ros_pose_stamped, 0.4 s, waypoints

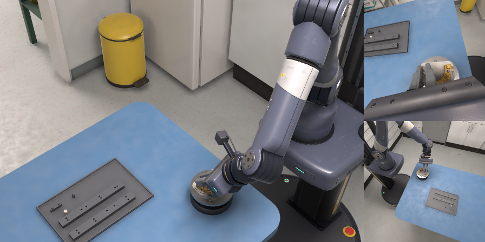R 468 1 88, 15 -64 -75, -97 -23 0, 9. Base. Camera 985 540 1061, -45 -54 -72, -77 64 0
pose: {position: {x: 0.4679, y: 0.0005, z: 0.0878}, orientation: {x: 0.734, y: -0.581, z: 0.276, w: 0.216}}
gripper: {position: 0.0090}
base: {forward: 0.0000, left: 0.0000, turn_left: 0.000}

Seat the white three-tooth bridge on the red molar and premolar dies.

pose: {position: {x: 0.4678, y: 0.0004, z: 0.0853}, orientation: {x: 0.735, y: -0.581, z: 0.275, w: 0.216}}
gripper: {position: 0.0190}
base: {forward: 0.0002, left: 0.0000, turn_left: 0.000}
